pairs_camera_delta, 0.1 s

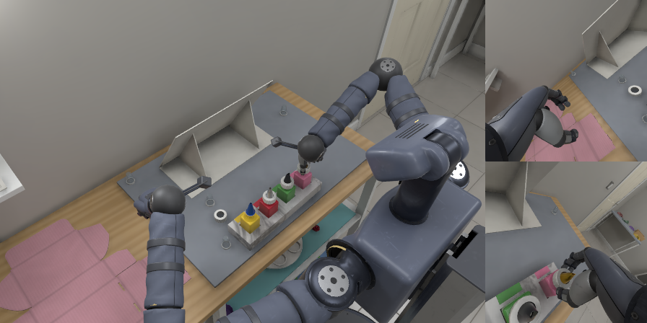R 203 16 1330, -1 67 74, 30 -70 64, 33, tips 15 23 124, 24 71 125, 6 71 124, -10 42 56, -22 42 51. L -206 145 1045, -1 67 74, 59 60 -53, 48, tips 15 -15 125, 24 -78 126, 6 -78 125, -10 -41 66, -21 -39 59. Base. Camera 1985, 1 -67 -74

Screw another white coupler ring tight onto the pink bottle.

R: position x=+1 y=-1 z=-1 rotation rx=+0.0 ry=+2.4 rz=+1.9 grip=-15 thumb thumb_x=+4 thumb_y=+23 thumb_z=-6 index index_x=-2 index_y=-14 index_z=-3 middle middle_x=+0 middle_y=-11 middle_z=-4 ring ring_x=+0 ring_y=+0 ring_z=+0 little little_x=+0 little_y=+0 little_z=+0 | L: position x=+1 y=-1 z=+0 grip=-1 thumb thumb_x=+0 thumb_y=+0 thumb_z=+0 index index_x=+0 index_y=+0 index_z=+0 middle middle_x=+0 middle_y=-1 middle_z=+0 ring ring_x=+0 ring_y=+0 ring_z=+0 little little_x=+0 little_y=+0 little_z=+0 | base forward=+0 left=+0 turn_left=+0.0
